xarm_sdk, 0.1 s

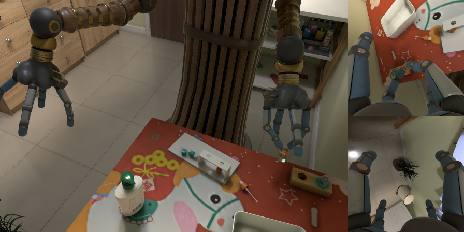R 707 -300 199, 50 -5 -87, 54 -76 35, 195, tips 0 -110 179, 110 0 179, 0 109 179, -110 0 179. L 381 408 145, 56 30 -77, 40 -91 -6, 11, tips 0 14 179, 117 0 177, 0 -16 178, -117 0 177. Base. Camera 1004 375 762, -63 -36 -69, -50 87 0
right.set_servo_cartesian([707.1, -300.1, 199.5, 157.8, -20.6, 43.7])
right.set_gripper_position(850)
right.move_thumb(0.0, -109.7, 179.3)
right.move_index(109.7, 0.0, 178.8)
right.move_middle(0.2, 109.3, 178.5)
right.move_ring(-109.7, 0.0, 178.8)
left.set_servo_cartesian([381.2, 408.0, 144.7, -175.7, -39.2, 21.2])
left.set_gripper_position(48)
left.move_thumb(0.0, 14.3, 178.6)
left.move_index(117.4, 0.0, 176.8)
left.move_middle(0.0, -16.3, 178.0)
left.move_ring(-117.3, 0.0, 176.8)
base.move(0.0, 0.0, 0.0)

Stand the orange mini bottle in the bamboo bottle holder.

right.move_index(110.4, 0.0, 179.3)
right.move_middle(0.2, 109.2, 178.8)
right.move_ring(-110.4, 0.0, 179.3)
left.set_servo_cartesian([367.8, 452.7, 146.0, -176.4, -43.8, 28.2])
left.set_gripper_position(0)
left.move_thumb(0.0, 7.2, 174.9)
left.move_index(117.0, 0.0, 176.9)
left.move_middle(-0.1, -5.4, 171.8)
left.move_ring(-117.0, 0.0, 176.9)
base.move(-0.1, 0.0, 0.0)
